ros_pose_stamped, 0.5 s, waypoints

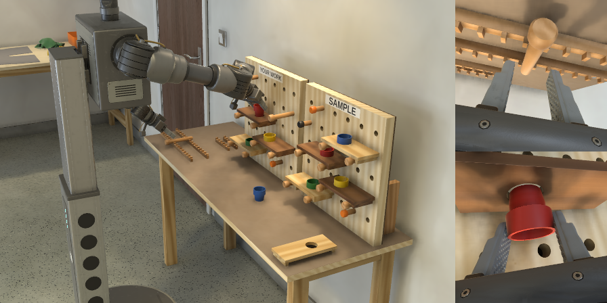R 681 113 307, 63 32 -70, -47 88 -2, 48. L 420 561 65, 72 4 -70, -6 100 0, 38. Base. Camera -371 -2042 1076, 36 85 -38, 92 -39 -1
right_pose: {position: {x: 0.6805, y: 0.1127, z: 0.3066}, orientation: {x: -0.225, y: 0.895, z: 0.085, w: 0.376}}
right_gripper: {position: 0.0476}
left_pose: {position: {x: 0.4197, y: 0.5610, z: 0.0650}, orientation: {x: -0.027, y: 0.921, z: 0.010, w: 0.389}}
left_gripper: {position: 0.0379}
base: {forward: 0.0000, left: 0.0000, turn_left: 0.000}

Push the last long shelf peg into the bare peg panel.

right_pose: {position: {x: 0.6808, y: 0.1126, z: 0.3020}, orientation: {x: -0.224, y: 0.895, z: 0.086, w: 0.376}}
right_gripper: {position: 0.0417}
left_pose: {position: {x: 0.4197, y: 0.5608, z: 0.0651}, orientation: {x: -0.027, y: 0.921, z: 0.010, w: 0.389}}
base: {forward: -0.0002, left: 0.0000, turn_left: 0.000}
